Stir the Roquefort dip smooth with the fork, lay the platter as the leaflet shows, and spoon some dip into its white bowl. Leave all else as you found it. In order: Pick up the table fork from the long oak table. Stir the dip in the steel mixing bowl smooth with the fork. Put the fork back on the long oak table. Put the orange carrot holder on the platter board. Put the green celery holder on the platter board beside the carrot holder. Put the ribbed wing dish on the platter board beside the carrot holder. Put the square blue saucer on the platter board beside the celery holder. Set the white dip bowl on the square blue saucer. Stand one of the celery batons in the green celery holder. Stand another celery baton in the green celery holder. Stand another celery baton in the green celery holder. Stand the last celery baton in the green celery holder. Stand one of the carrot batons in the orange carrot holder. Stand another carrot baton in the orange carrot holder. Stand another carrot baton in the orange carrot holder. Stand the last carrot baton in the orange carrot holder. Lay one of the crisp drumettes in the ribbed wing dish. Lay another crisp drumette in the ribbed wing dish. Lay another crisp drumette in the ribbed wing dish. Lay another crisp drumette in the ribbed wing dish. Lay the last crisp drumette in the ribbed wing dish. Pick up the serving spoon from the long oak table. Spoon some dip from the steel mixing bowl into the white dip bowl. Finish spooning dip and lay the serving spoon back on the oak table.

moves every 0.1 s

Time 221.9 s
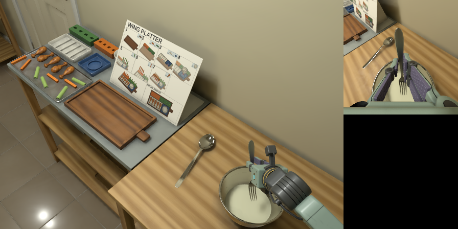C547 R564708390490571570599507508011e621688272

R498507506471500496500
R498505504476500496500
R499504503482500497500
R500503502487499497500e490497526
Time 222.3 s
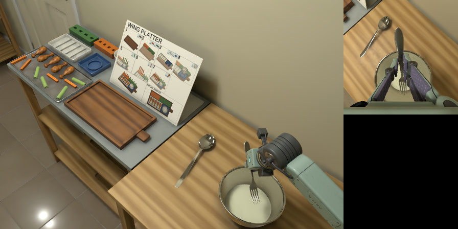C547 R563710391494590543600504506011e613675289

R500503502491499498500e495506521
R500502501494500499500e497507516
R500501501497500499500
R500500501499500499500
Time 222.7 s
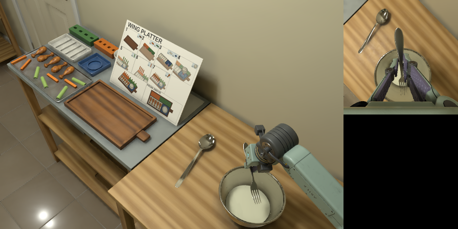C547 R563711392495593535600503507011e611678295

hold
hold
R502492500500501500500
R505486501499503500500
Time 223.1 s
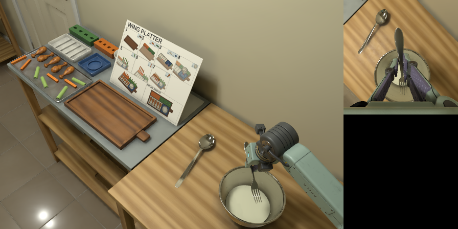C547 R564709392496594535600502506011e611677296

R513490504497510500500e495495507
R522500507494518500500e496505513
R532508511492526502500e494505517
R539512513491531502500e492500516
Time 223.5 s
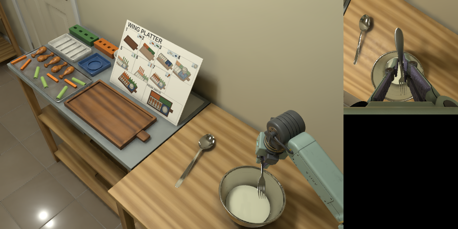C547 R574709396503597526597504476011e609677300

R542513514491533503500
R543513514492535504500
R544514515492536505500
R543513514493535506500
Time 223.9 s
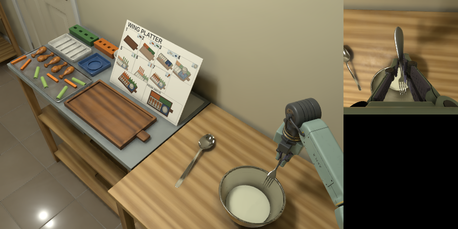C547 R593715402505599510572503431010e604677308

R542514512494535507500
R542515510496536507500e490507518
R540515507498536506500e493508514
R539515503499536505500e496509510
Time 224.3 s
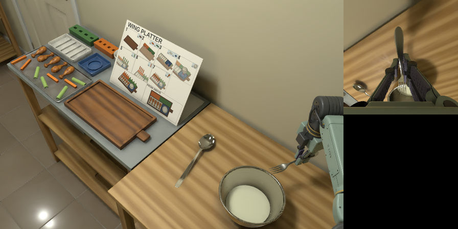C547 R610721406497600503526504404010e600681316

R537518499499536504500
R537519495500536503500
R535519492501535502500
R534519490501535501500
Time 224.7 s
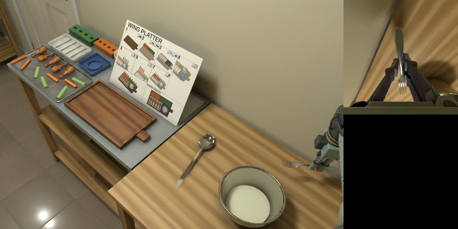C547 R626729404495600505473503404010e601685317

R530518490501532501500
R525517492501526501500
R516525494501517501500
R510533496500510500500
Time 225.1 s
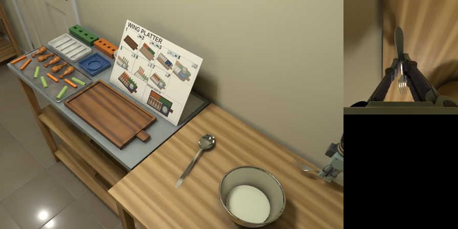C547 R635739400495600508443504418010e606689312

R504531499500505500500
R501522500
R499514500
R499510500
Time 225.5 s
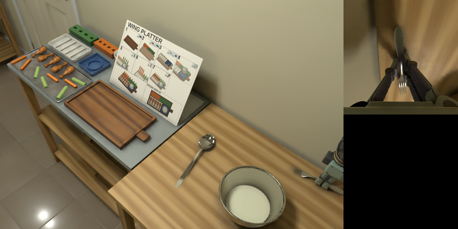C547 R635748400495600508440504420010e608694311

R500505500
hold
hold
hold
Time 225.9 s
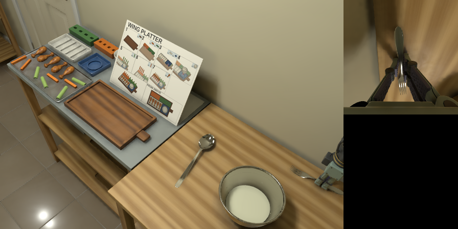C547 R636749400495600508440504420010e608695310

R500500500500500500520
hold
hold
hold
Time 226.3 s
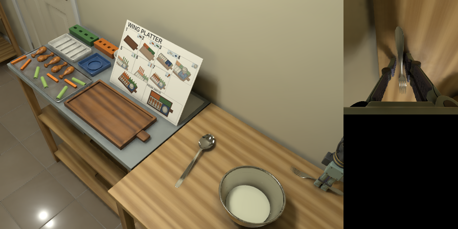C547 R636749400495600508440504420026e608695310

hold
hold
hold
hold
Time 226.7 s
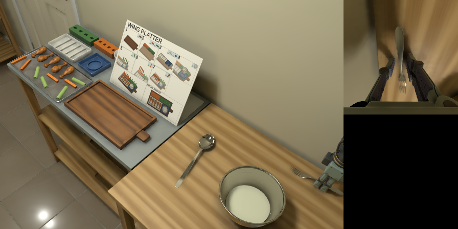C547 R636749400495600508440504420030e608695311

R500497500
R500490500
R500481500
R500474500
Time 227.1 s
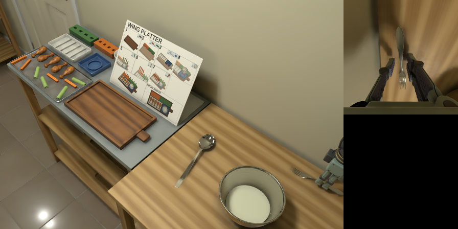C547 R636743400495600508440504420030e608693311

R500475500
R499482500
R500490500
hold
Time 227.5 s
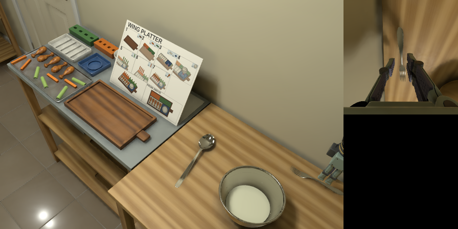C547 R636737400495600508440504420030e606689312

hold
hold
R498498490500500499539
R495495478
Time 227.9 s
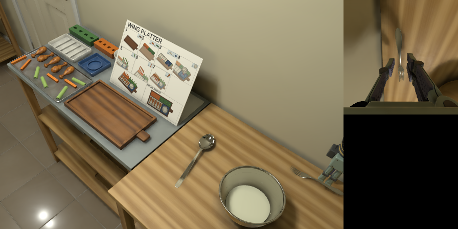C547 R635736398496600508441504420033e607688310

R492490460499501500500
R488487445
R486486436499502500500
R485486435498502500500
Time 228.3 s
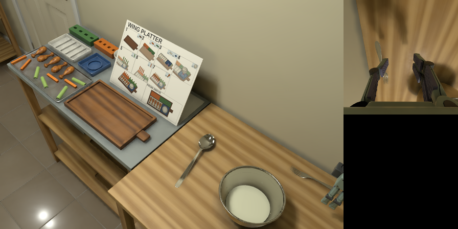C547 R630731374498600507439505421066e617682285

R484485434497502500500
R485485435e501487438
R485486434498501501500e497490439
R485486434497502501500e492490440
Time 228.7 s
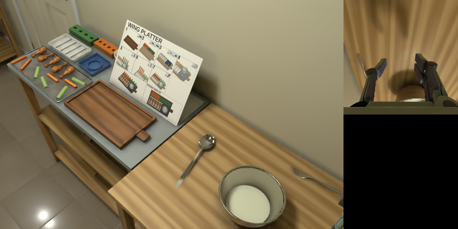C547 R624725347499600505437504422069e618676257

R485486436497502500500e488492443
R485485435497502500500
R486486435
R486486437497502501500
